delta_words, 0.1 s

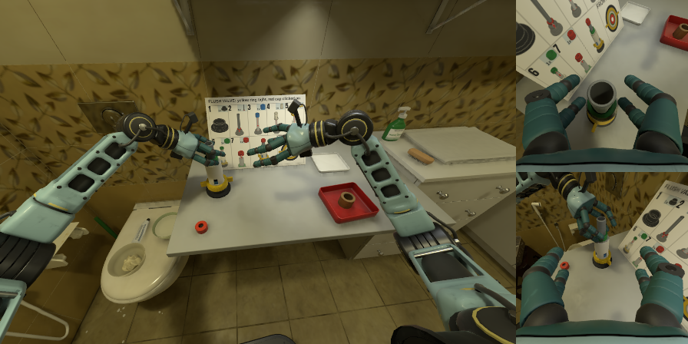R 14 261 405, -86 41 31, 34 0 94, 104, tips 18 -61 131, 19 60 131, -19 60 131, -19 -60 131. L -149 331 470, 61 64 46, 60 0 -80, 60, tips 18 38 131, 19 -38 131, -19 -33 130, -19 33 130. Base. Head -11 41. Camera 1322, 0 66 75, 100 0 0

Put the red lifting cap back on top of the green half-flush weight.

R right 0 close 1t500499500i500500500m500499501 L left 5 near 3 open 1t500500500i500500500m500495501r500505501 B500500500
